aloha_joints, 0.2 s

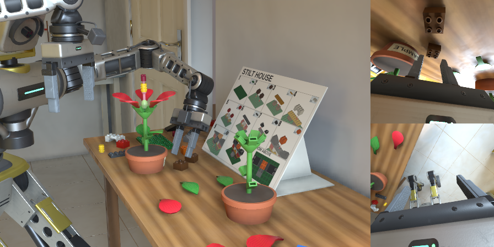R joints 143 42 -111 104 -49 98 -123, 362 -177 280, 0 0 -100, 0 -100 0, 110. L joints 109 58 -119 97 -53 69 -79, 431 228 50, -12 -45 -88, 97 -26 0, 40. Torso joints 220. Base. Camera 939 -956 475, -37 89 -26, 92 38 -2
[1.900, 1.019, -2.077, 1.689, -0.931, 1.198, -1.372, 0.37, 2.497, 0.732, -1.935, 1.808, -0.861, 1.709, -2.143, 1.00, 0.220, 0.000, 0.000, 0.000]

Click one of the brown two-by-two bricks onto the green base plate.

[1.868, 1.016, -2.080, 1.685, -0.943, 1.170, -1.384, 0.37, 2.497, 0.732, -1.935, 1.808, -0.861, 1.709, -2.143, 1.00, 0.220, 0.000, 0.000, 0.000]
